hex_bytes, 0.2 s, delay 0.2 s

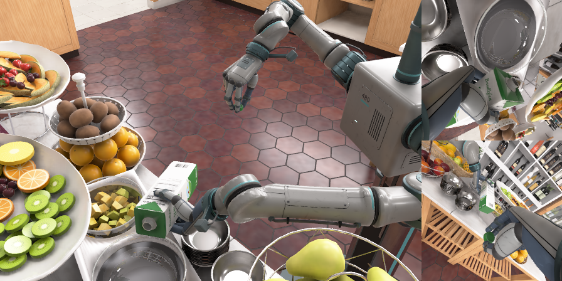R 78 574 877, -11 99 -9, -69 -14 -71, 19, tips 15 29 122, 24 63 123, 6 64 122, -8 29 64, -17 31 56. L -115 633 558, -89 1 45, 0 -100 2, 60, tips 4 -14 121, 22 -88 123, 5 -90 123, -12 -93 119, -27 -97 101. Camera 833, 0 62 78, 100 0 0

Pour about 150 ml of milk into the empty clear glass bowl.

800800800800800800F407FB7F380C80080080080080080080080080080080080080080080080080080082C800800800800800800800800800800800800800800800
